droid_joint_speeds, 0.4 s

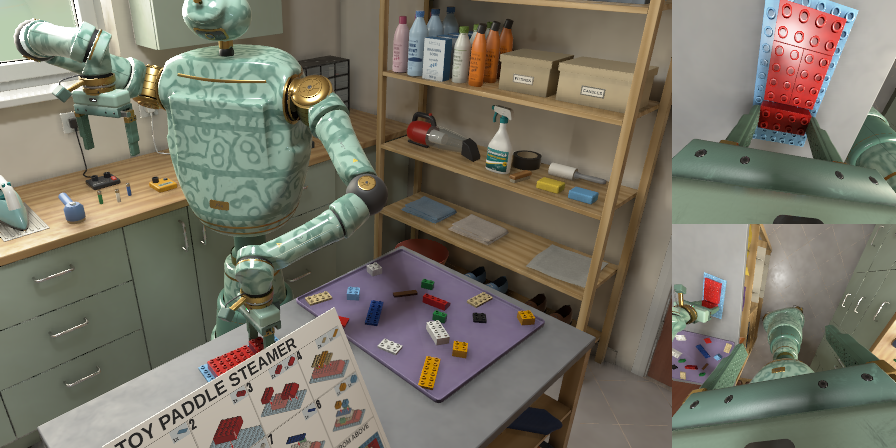R joints 126 25 -99 99 -96 111 -144, 403 -84 446, 0 0 -100, 0 -100 0, 110. L joints 56 45 -79 88 90 -87 35, 448 267 35, 0 -1 -100, -56 -83 1, 63. Torso joints 449. Base. Camera 1313 773 838, -83 -31 -45, -35 94 -1

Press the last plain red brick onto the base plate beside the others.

[0.00, 0.00, 0.00, 0.00, 0.00, 0.00, 0.00, 0.00, 0.01, -0.06, -0.01, -0.05, -0.01, -0.02, 0.01, 0.52, 0.000, 0.000, 0.000, 0.000]
